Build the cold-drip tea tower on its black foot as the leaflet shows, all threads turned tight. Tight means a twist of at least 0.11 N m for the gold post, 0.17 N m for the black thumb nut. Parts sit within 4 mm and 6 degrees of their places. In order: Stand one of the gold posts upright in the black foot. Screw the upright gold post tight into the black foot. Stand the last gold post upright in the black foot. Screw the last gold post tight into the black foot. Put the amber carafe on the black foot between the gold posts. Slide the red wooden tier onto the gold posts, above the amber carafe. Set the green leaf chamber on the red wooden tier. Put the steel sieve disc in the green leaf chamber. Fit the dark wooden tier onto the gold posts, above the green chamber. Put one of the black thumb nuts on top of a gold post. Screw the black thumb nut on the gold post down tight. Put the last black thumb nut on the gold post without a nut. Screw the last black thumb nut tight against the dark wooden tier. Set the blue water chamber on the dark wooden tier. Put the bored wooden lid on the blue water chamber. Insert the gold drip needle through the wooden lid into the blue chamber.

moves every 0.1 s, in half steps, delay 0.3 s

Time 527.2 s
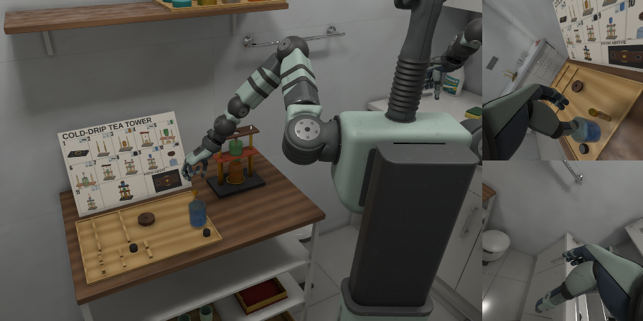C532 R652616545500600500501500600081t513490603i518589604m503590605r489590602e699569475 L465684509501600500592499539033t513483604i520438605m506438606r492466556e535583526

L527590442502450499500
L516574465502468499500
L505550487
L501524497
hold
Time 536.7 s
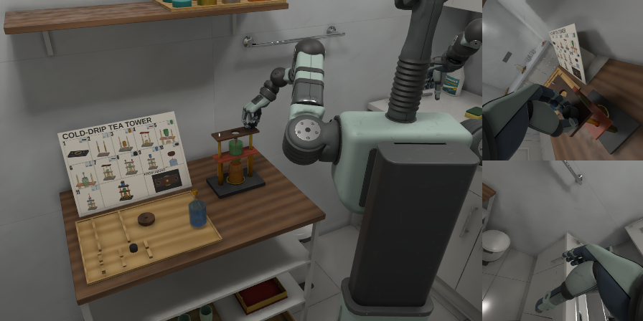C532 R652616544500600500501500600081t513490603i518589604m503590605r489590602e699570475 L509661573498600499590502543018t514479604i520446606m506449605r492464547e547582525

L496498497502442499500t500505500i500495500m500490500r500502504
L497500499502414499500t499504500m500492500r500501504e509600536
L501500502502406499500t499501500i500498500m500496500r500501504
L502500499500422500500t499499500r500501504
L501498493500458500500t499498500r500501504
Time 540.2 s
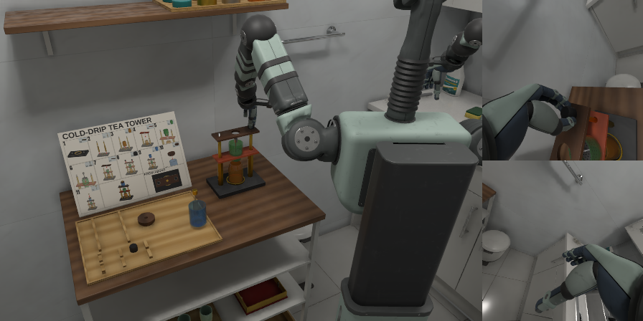C532 R652616545500600500501500600081t513490603i518589604m503590605r489590602e699570475 L510661574499600499475499403017t512475604i521446606m505446605r492465547e509563501

L501498497497614499500
L501498497497614499500
L501500497497614499500
L501500497497614499500
L501498497500614500500
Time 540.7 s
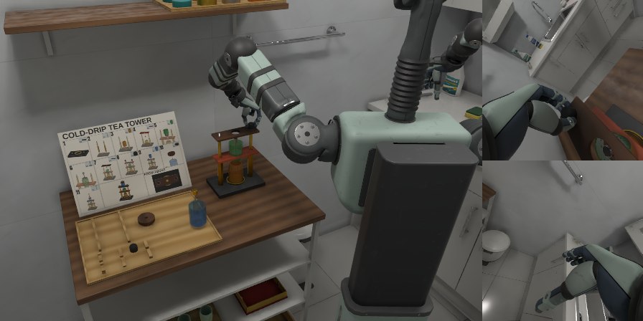C532 R652616545500600500501500600081t513490603i518589604m503590605r489590602e699570475 L509661574499600501402499481017t513476604i520447605m504447605r492464546e498585513

L499500498500612500500e551568548
L501500497497614499500e569532544
L503500496496614500500e577508538
L503500496498612501500e572492529
L503498496500614500500e563484520
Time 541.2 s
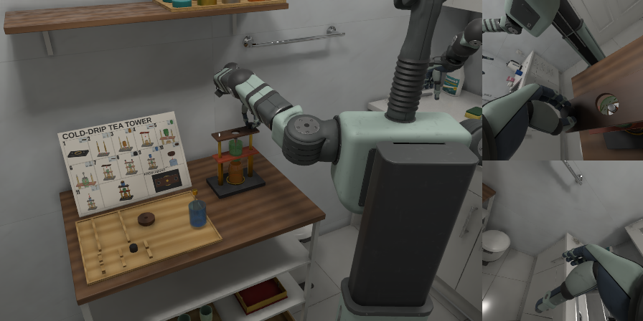C532 R652616545500600500501500600081t513490603i518589604m503590605r489590602e699569475 L508660574500600502433499574016t512475604i521446606m504445605r492464546e506605525

L502498495500614500500e562478516
L501498497498610501500
L501500497497602499500e561486510
L500498496499576498500
L500498496499536498500
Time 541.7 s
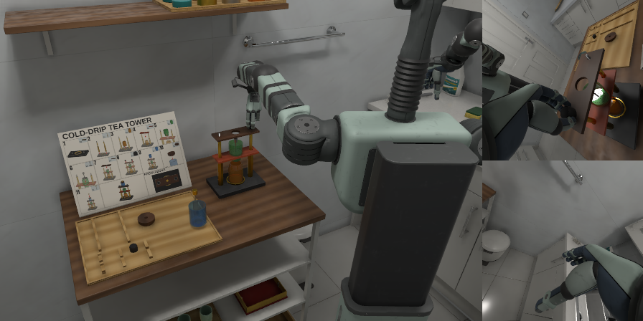C532 R652616545500600500501500600081t513490603i518589604m503590605r489590602e699569475 L508661574501600501527499596016t512475604i521446606m504446605r492464546e522600530

hold
hold
L500498496
hold
L500498496
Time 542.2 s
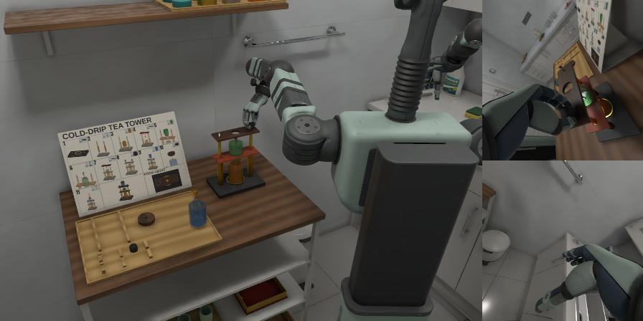C532 R652616545500600500501500600081t513490603i518589604m503590605r489590602e699570475 L508661574501600499565500576016t513475604i521446606m504446605r492464546e528599531

L502498495
Lt500483494i497512496m501508497
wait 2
L502498495500496500500t500488496i499508497m500505498
L502498495500492500500t500496499i500503499m500502499
L502498495500490500500t501500500i500499500m499500500
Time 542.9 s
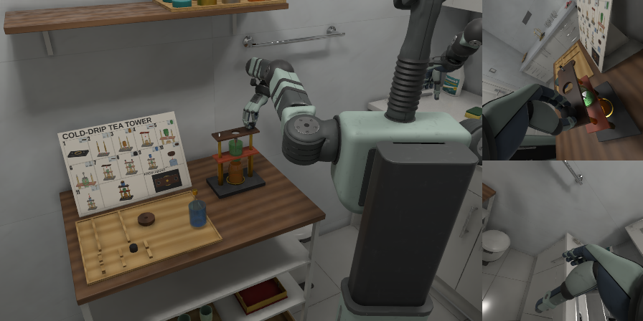C532 R652616545500600500501500600081t513490603i518589604m503590605r489590602e699569475 L508661574501600499565500576017t513475604i520446606m505446605r492464546e528599531

L500498496500490500500t500501500m500499500
L500498496500490500500m500499500
L500498496503484501500t500501500i500499500m500498500
L501498497503452501500t500503500i500497500m500496500
L499500498503414501500t500505500i500494500m500495500r500501503
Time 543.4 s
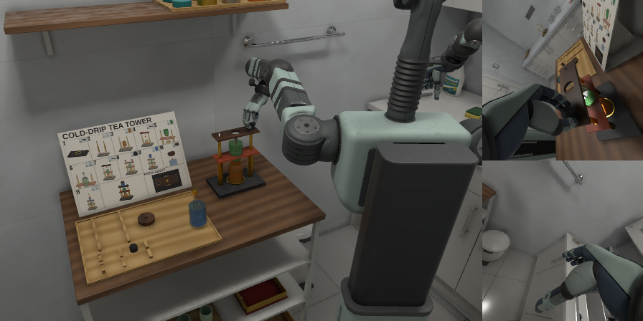C532 R652616545500600500501500600081t513490603i518589604m503590605r489590602e699570475 L508661574501600499559500581020t513478605i520444606m505445605r492464546e527599531

L497500495500394500500t500503500i500496500r500501504
L497500495501388502500r500501504
L498500496501386502500r500501505
L498498496503386501500i500501500r500501505
L500498496503386501500
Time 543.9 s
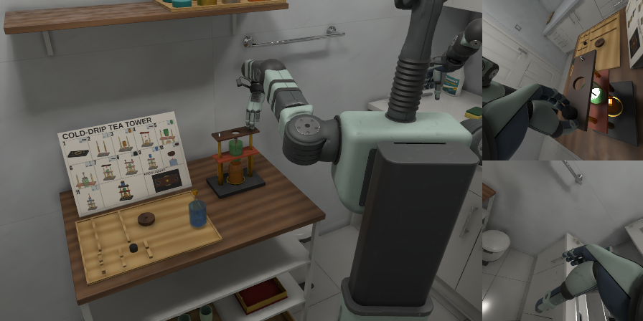C532 R652616545500600500501500600081t513490603i518589604m503590605r489590602e699570475 L509660574501600500501500600029t513482605i520439606m505440605r492465550e518599529

L500496496503386501500
L500498496501388502500
L498498496501388502500
L499498498503388501500
L499498498503384501500
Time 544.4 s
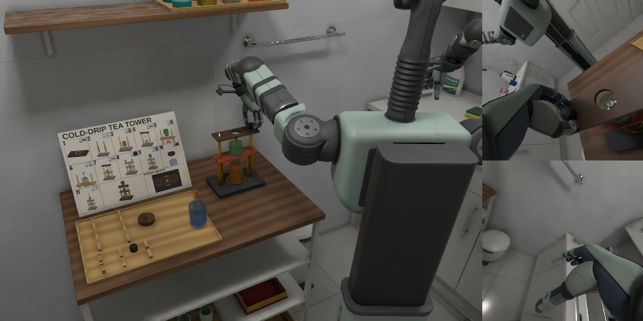C532 R652616545500600500501500600081t513490603i518589604m503590605r489590602e699570475 L509660574500600501415499552029t513482605i520440606m505440605r492466555e501591519

L501498497503384501500
L501498497503388501500
L501498497503388501500
L499500498503386501500
L500500500504388503500
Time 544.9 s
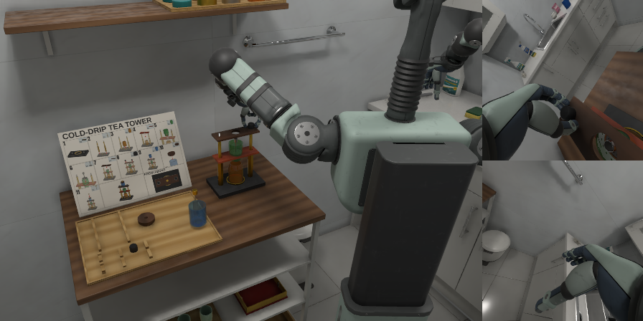C532 R652616544500600500501500600081t513490603i518589604m503590605r489590602e699570475 L509660574499600500411499455029t513482605i520440606m505440605r492466555e485582498

L502498499504386503500e521476505
L502498499503386501500
L502498499503386501500
L502498499503386501500
L503498501503388501500
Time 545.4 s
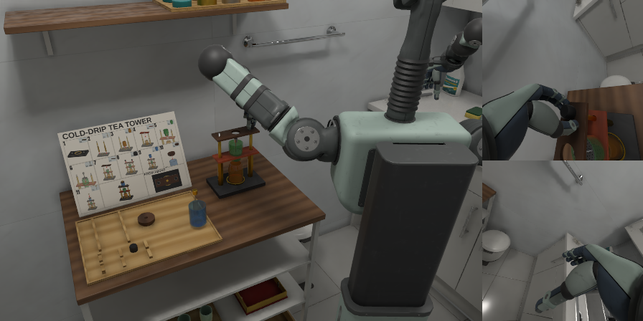C532 R652616544500600500501500600081t513490603i518589604m503590605r489590602e699569475 L510661573499600499481498402029t513482605i520440606m505440605r492466555e484578493

L502498499503388501500
L501500497503388501500
L499500498503386501500e613526571
L499500498503384501500e625532563
L499498498501386502500e630544554
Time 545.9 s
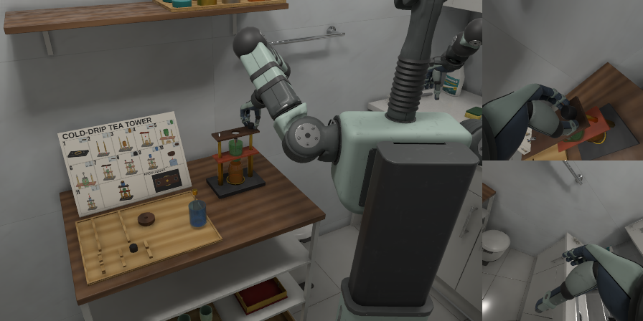C532 R652616545500600500501500600081t513490603i518589604m503590605r489590602e699569475 L509661573500600498573498431029t513482605i520440606m505440605r492466555e508571510

L499498498501390502500e618566549
L499496498503398501500e596584544
L499498498503412501500
L499500498502418499500e549600531
L504502498504414498500e523590524
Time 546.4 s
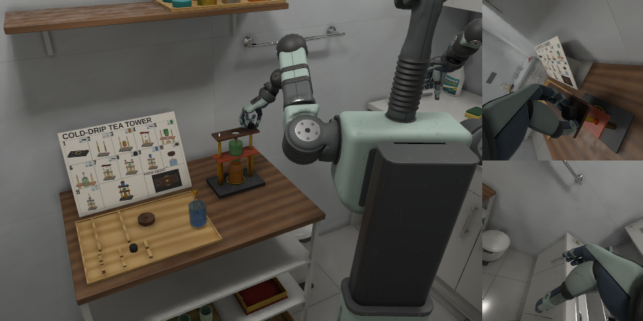C532 R652616545500600500501500600081t513490603i518589604m503590605r489590602e699570475 L509661573501600498593500536029t513482605i520440606m505440605r492466555e542585527

L503496496502408499500e487570518
L499496494500436500500
L496496493498472501500
hold
hold
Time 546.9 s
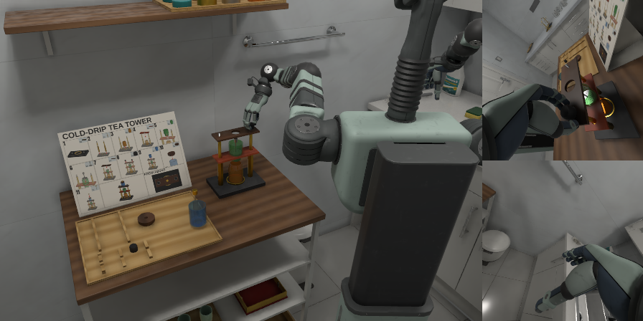C532 R652616545500600500501500600081t513490603i518589604m503590605r489590602e699570475 L509661574501600500541499591029t513482605i520440606m505440605r492466555e546604532

L497498495501504497500t500498500i500503500m500501500
L495498494499508498500t500495500i500507500m500505500e498484496
L496498496500508500500i500507499
L498498496500510500500t500495500i500505499m500505500
L500498496500510500500t500501500m500505500
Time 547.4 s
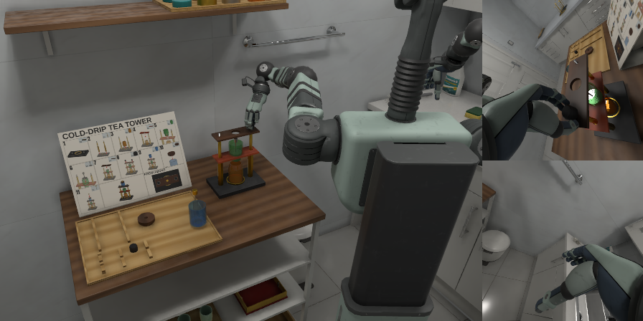C532 R652616545500600500501500600081t513490603i518589604m503590605r489590602e699570475 L509661574501600500537500593027t513481605i520442606m505440605r492466555e546603532

L500498496500516500500t500493498i499504499m500502499
L498500496502550499500t501485496i498508498m500504498r500500498
L496500496499588498500t502479493i498510497m500506496
L497498495498608501500t502481494i498510497m500506497r500500497e500394460
L497498495498614501500t502481494i498512497m500507498
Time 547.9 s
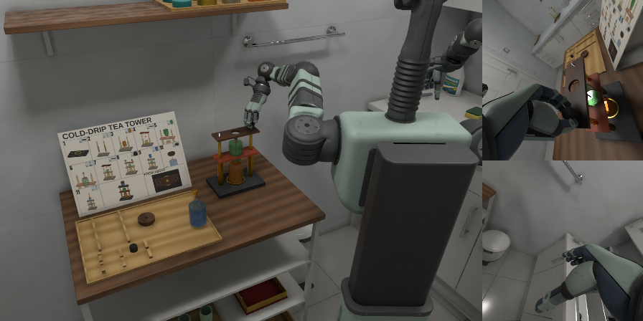C532 R652616545500600500501500600081t513490603i518589604m503590605r489590602e699570475 L509661573501600499546500589019t513479605i520447605m505447605r492466555e547600531

L498498496500614500500t501481494m500506498r500500498
L498498496499612498500i499513496r500500498
L498498496499614498500r500500498
L498500496499612498500
L498500496499614498500t500482494r500500498
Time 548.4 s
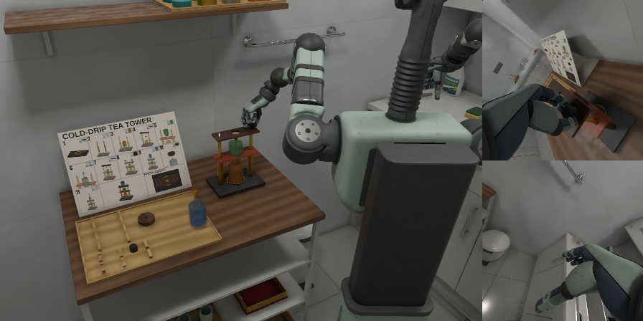C532 R652616545500600500501500600081t513490603i518589604m503590605r489590602e699570475 L509661573500600498600500508016t514476604i520446606m505448604r492466551e545571518

L498500496497612499500
L498498496497614499500
L500498496497612499500t501483494r500499499
L499500494497612499500
L497498495496614497500
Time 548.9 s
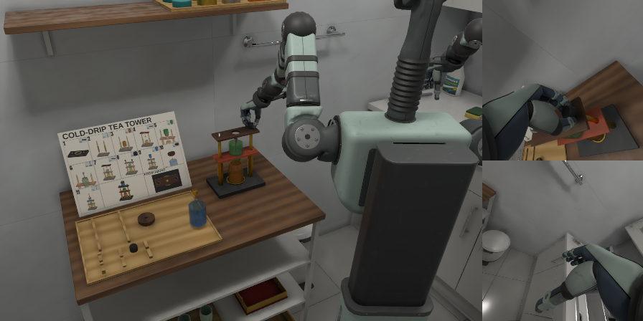C532 R652616545500600500501500600081t513490603i518589604m503590605r489590602e699570475 L509661573499600498559499419016t512475604i521446606m505447605r492466549e530560506

L498498496496616497500t504484495m499508497r500499499
L500498496497614499500
L499498494497616499500
L499498494497616499500
L499498494497616499500
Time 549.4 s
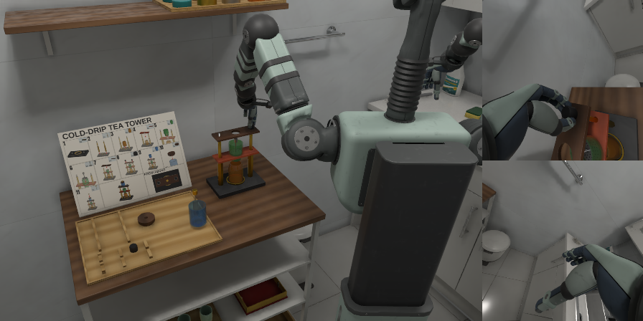C532 R652616545500600500501500600081t513490603i518589604m503590605r489590602e699570475 L510661574499600499463499407016t512476604i521447606m505447605r492465547e507565503

L502498495497616499500t503486496i498510497m501504498r499499500
L502498495497614499500t503484495i497510496m501505498
L499498494497612499500
L499500494498614501500e504612549
L496500493498612501500t503481494i499511496
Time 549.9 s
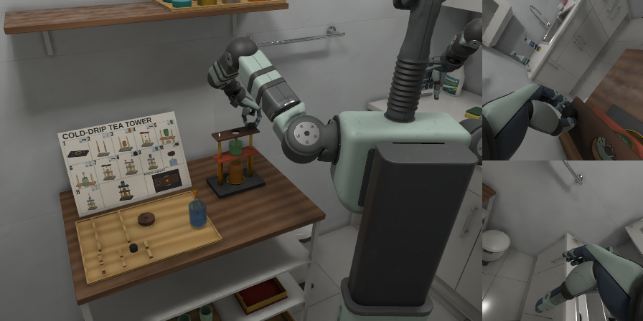C532 R652616545500600500501500600081t513490603i518589604m503590605r489590602e699570475 L509660574500600501401500484017t512477605i521448606m505448604r491464547e498585514

L498498492498612501500i499513496m499506497e550564547
L499498494498616501500t502487496i499510497m499504498e569534544
L499498494498616501500t503485495i498510497m500505498e577504538
L499498494498614501500t503487496m500503499e574484528
L500498496498614501500t503485496e571478521
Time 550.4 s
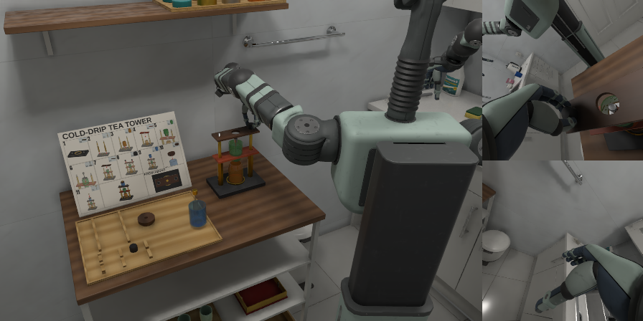C532 R652616545500600500501500600081t513490603i518589604m503590605r489590602e699570475 L508660574500600502434499576016t512476604i521447605m505448604r491463547e506605525

L498498496497614499500t503486496
L498498496499606498500e555486511
L498500496499600498500t502485496e558486509
L500498496500572500500t502483495i498511497m500504499
L500498496500534500500t502482494i498512496m500505498
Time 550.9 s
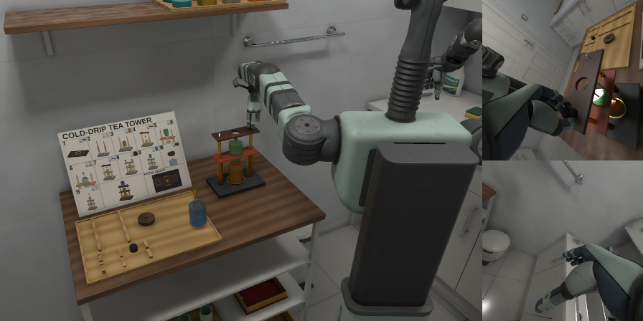C532 R652616545500600500501500600081t513490603i518589604m503590605r489590602e699570475 L508661574501600500529500596017t513477604i520447606m505448604r491463547e522600530

Lt502481494m500506498
L497498495i498514495
hold
L498498496500500500500t501482494i498512496m500505498
L498498496500498500500t501491498i499506498m500502499e504498500
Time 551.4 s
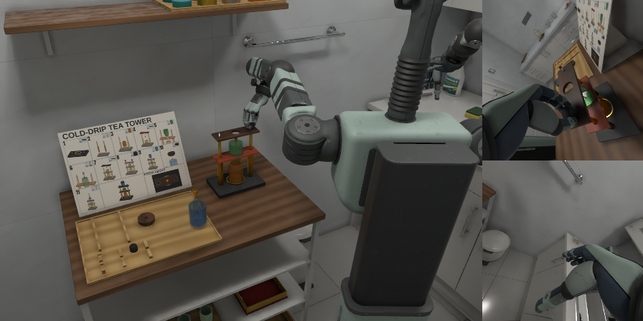C532 R652616545500600500501500600081t513490603i518589604m503590605r489590602e699569475 L508661574501600500565500576016t514476604i520446606m505448604r491463547e528599531

L498498496500494500500t501500500i500499500m500499500e506494499
L500498496500492500500t500501500e504494498
L500498496500490500500i500499500m500499500
L498498496500490500500t500500499i500499500m500499500
L498500496500490500500t500501500i500498500m500498500
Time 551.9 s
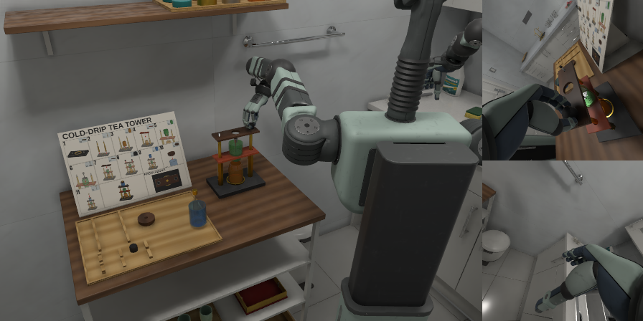C532 R652616545500600500501500600081t513490603i518589604m503590605r489590602e699569475 L508660574501600499563500578019t513478605i520446606m505447605r491463547e529598531

L498500496502466499500t500505500i500495500m500495500r500500501
L498500496503428501500i500495500m500495500r500501504
L498498496503400501500t500503500m500496500r501502505
L498498496501390502500t500499500r501502506
L498500496501386502500t500499500
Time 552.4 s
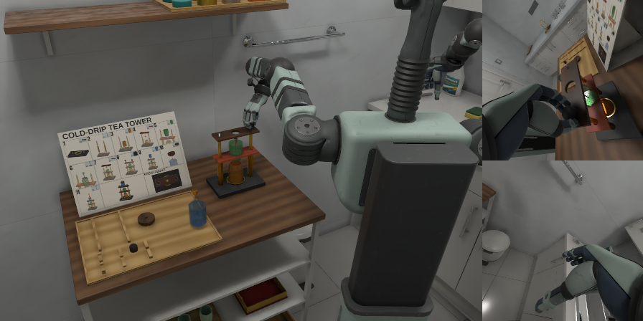C532 R652616545500600500501500600081t513490603i518589604m503590605r489590602e699570475 L508661574501600500546500589026t513481605i520442606m505443605r491464548e525597530

L500500496503384501500r500501503
L500498496503386501500
L500496496503386501500m501499500
L498498496501386502500i500501499
L499498498503386501500
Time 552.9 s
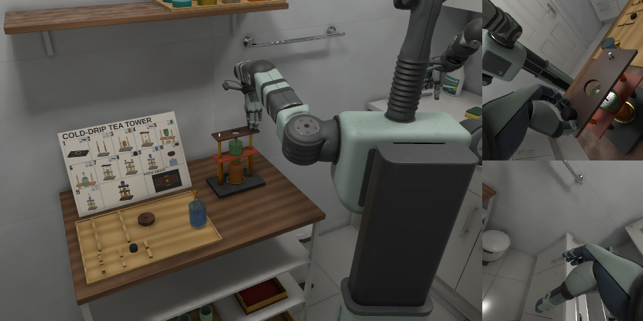C532 R652616545500600500501500600081t513490603i518589604m503590605r489590602e699570475 L508661574500600501460500592030t513482605i520439606m505441605r492466554e513598527

L499498498503388501500
L501498497503386501500
L500498496503386501500
L501498497503388501500e441488422
L499500498503388501500
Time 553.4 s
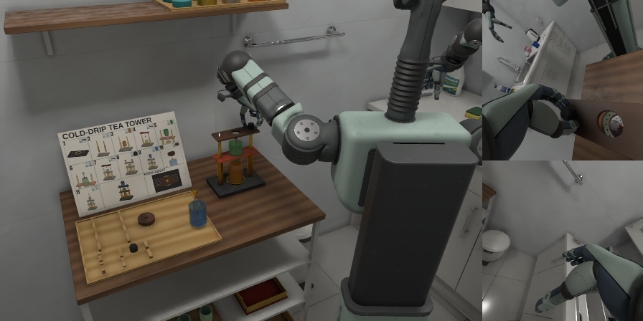C532 R652616545500600500501500600081t513490603i518589604m503590605r489590602e699570475 L509660574499600500400499503030t513482605i520440605m506440605r492466555e492585508

L499500498503388501500
L502498499503386501500
L502498499503388501500
L502498499504386503500
L502498499504386503500
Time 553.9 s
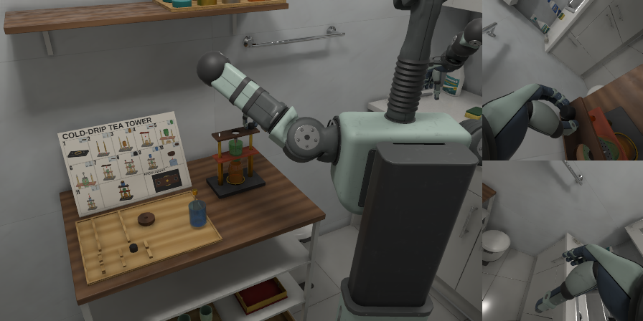C532 R652616544500600500501500600081t513490603i518589604m503590605r489590602e699570475 L509661573499600499444499417030t513482605i520440605m506440605r492466555e481582492

L502498499503386501500
L502498499503388501500
L500498500503386501500e608490587
L502500499503386501500
L501500497503386501500e623512573
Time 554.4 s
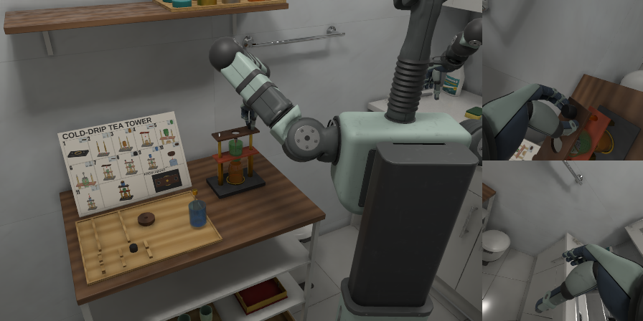C532 R652616545500600500501500600081t513490603i518589604m503590605r489590602e699570475 L509661573499600498541499409030t513482605i520440605m506440605r492466555e498572504

L498500496503384501500e634518563
L498498496503384501500e633532557
L499498498503386501500e624554552
L499498498503394501500e611572548
L499498498501404502500
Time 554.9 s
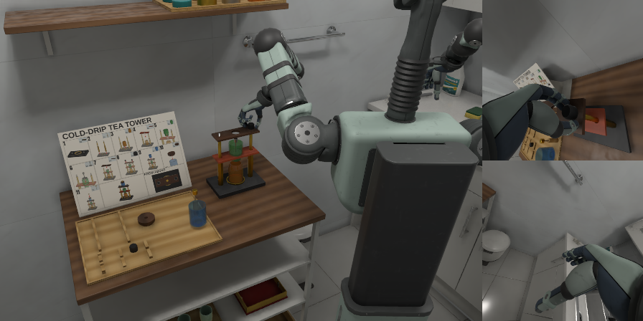C532 R652616545500600500501500600081t513490603i518589604m503590605r489590602e699569475 L509661573501600498599499488030t513482605i520440605m506440605r492466555e529576521

L499498498502410499500e559606538
L503500501504410498500e531596527
L501498497502404499500
L501496493500428500500
L498496492500466500500
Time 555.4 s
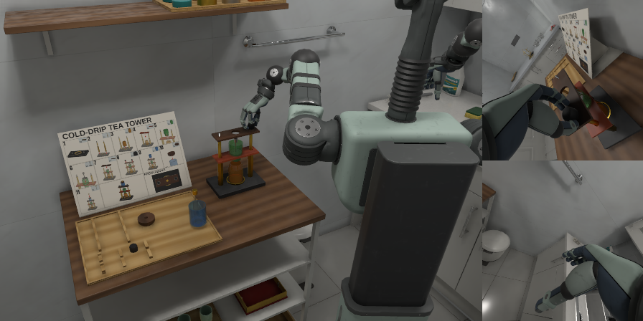C532 R652616545500600500501500600081t513490603i518589604m503590605r489590602e699569475 L508661573501600499576500565030t513482605i520440605m506440605r492466555e547593529

hold
hold
hold
hold
L496500497
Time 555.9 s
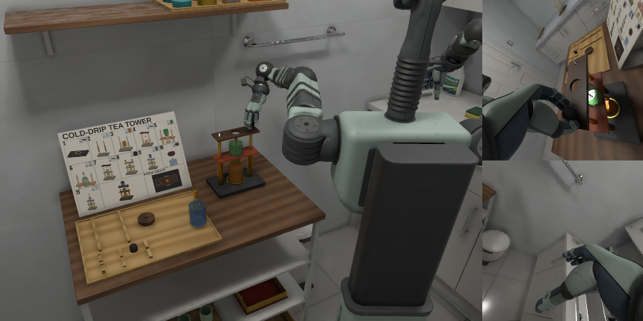C532 R652616545500600500501500600081t513490603i518589604m503590605r489590602e699570475 L509661573501600500536500593030t513482605i520440605m506440605r492466555e546605532

L495502498
hold
hold
hold
L501498497500504500500t500497500i500501500m500502500e502492499
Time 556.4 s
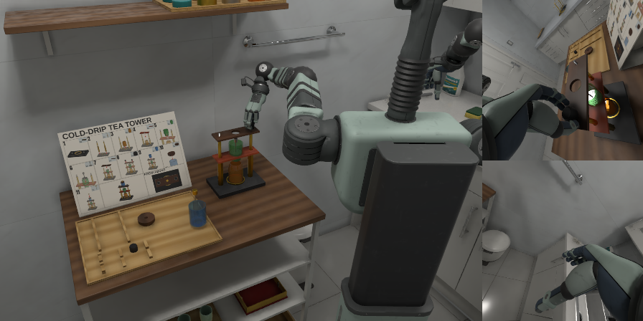C532 R652616545500600500501500600081t513490603i518589604m503590605r489590602e699570475 L508661574501600500536500593030t513482605i520440605m506440605r492466555e545605532

L503498496500508500500t500495500i500504500m500504500e505486497
L503496496500510500500t499495500m500504500e504482496
L500498496500510500500t499495500i500504500m500504500
L500498496500510500500t499501500i500504501m500504501
L498500496500516500500i500504500m500504500
